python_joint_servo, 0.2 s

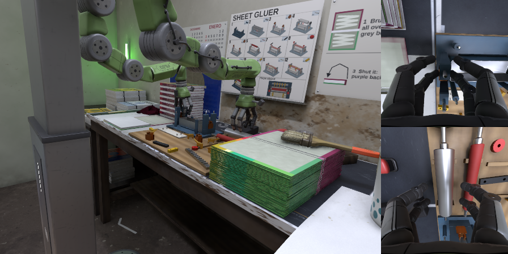R joints -5 17 51 23 144 111 -31, 600 -145 939, 0 0 -100, -100 -1 0, 64, tips 18 -40 146, 18 40 147, -18 40 147, -18 -40 147. L joints 6 -4 54 51 144 115 -133, 558 243 939, 14 -2 -99, 1 -100 2, 34, tips 18 25 147, 18 -25 146, -18 -18 151, -18 17 151. Torso joints 825. Base. Camera -251 -766 1185, 63 74 -25, 77 -64 5
right.servo_j([-0.093, 0.290, 0.892, 0.406, 2.518, 1.933, -0.543])
right.gripper.move(0.064)
right.move_thumb(0.018, -0.040, 0.146)
right.move_index(0.018, 0.040, 0.147)
right.move_middle(-0.018, 0.040, 0.147)
right.move_ring(-0.018, -0.040, 0.147)
left.servo_j([0.103, -0.064, 0.944, 0.889, 2.506, 2.004, -2.318])
left.gripper.move(0.034)
left.move_thumb(0.018, 0.025, 0.147)
left.move_index(0.018, -0.025, 0.146)
left.move_middle(-0.018, -0.018, 0.151)
left.move_ring(-0.018, 0.017, 0.151)
torso.move(0.825)
base.move(0.000, 0.000, 0.000)

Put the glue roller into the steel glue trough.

right.servo_j([-0.094, 0.293, 0.890, 0.405, 2.518, 1.933, -0.543])
left.servo_j([0.103, -0.065, 0.939, 0.890, 2.509, 1.996, -2.315])
left.move_thumb(0.018, 0.025, 0.146)
left.move_middle(-0.018, -0.004, 0.146)
left.move_ring(-0.018, 0.004, 0.147)
